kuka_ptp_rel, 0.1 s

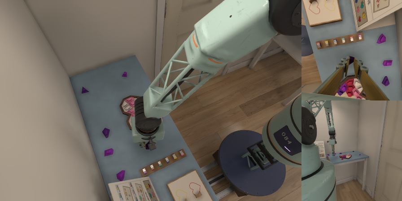R joints 21 50 105 0 24 -92, 746 -272 71, 1 0 -100, 95 -33 1, 18. Torso joints 202. Base. Camera 860 -7 986, -22 -45 -87, -90 43 1

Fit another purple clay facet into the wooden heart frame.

PTP_REL {A1 1.57, A2 -0.32, A3 0.49, A4 0.06, A5 -0.21, A6 0.54}
GRIP(14.2)
